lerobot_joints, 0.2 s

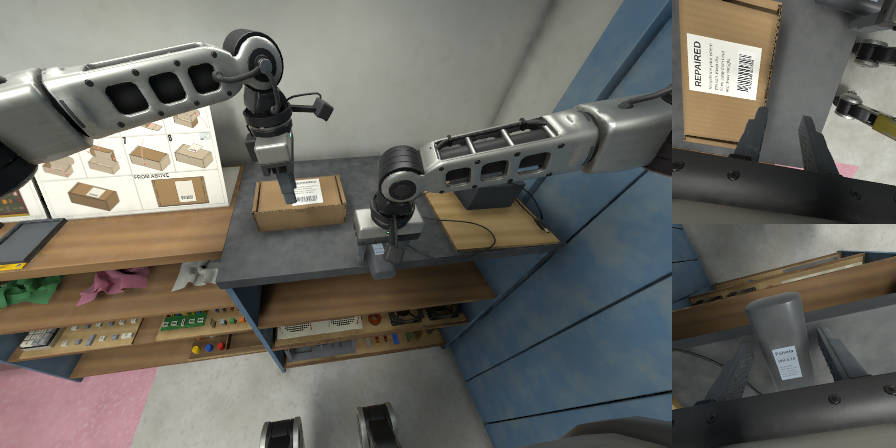R joints 98 39 -113 115 83 -71 -103, 400 -137 840, 9 -1 -100, 0 100 -1, 70. L joints 95 18 -87 81 -84 91 -27, 487 31 956, 0 -9 -100, -100 0 0, 34. Torso joints 360. Base. Camera 120 -10 1234, 69 -9 -72, -13 -99 0
{"right_j1.pos": 98.3, "right_j2.pos": 38.5, "right_j3.pos": -112.9, "right_j4.pos": 114.8, "right_j5.pos": 83.2, "right_j6.pos": -70.7, "right_j7.pos": -103.1, "right_grip.pos": 63, "left_j1.pos": 94.7, "left_j2.pos": 18.0, "left_j3.pos": -87.2, "left_j4.pos": 80.6, "left_j5.pos": -84.1, "left_j6.pos": 90.6, "left_j7.pos": -27.1, "left_grip.pos": 31, "t1.pos": 360.1, "forward.pos": 0.0, "left.pos": 0.0, "turn_left.pos": 0.0}

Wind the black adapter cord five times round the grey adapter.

{"right_j1.pos": 98.5, "right_j2.pos": 40.6, "right_j3.pos": -117.3, "right_j4.pos": 129.5, "right_j5.pos": 56.4, "right_j6.pos": -71.1, "right_j7.pos": -82.8, "right_grip.pos": 63, "left_j1.pos": 94.7, "left_j2.pos": 18.0, "left_j3.pos": -87.1, "left_j4.pos": 80.6, "left_j5.pos": -84.1, "left_j6.pos": 90.6, "left_j7.pos": -27.2, "left_grip.pos": 31, "t1.pos": 359.9, "forward.pos": 0.0, "left.pos": 0.0, "turn_left.pos": 0.0}
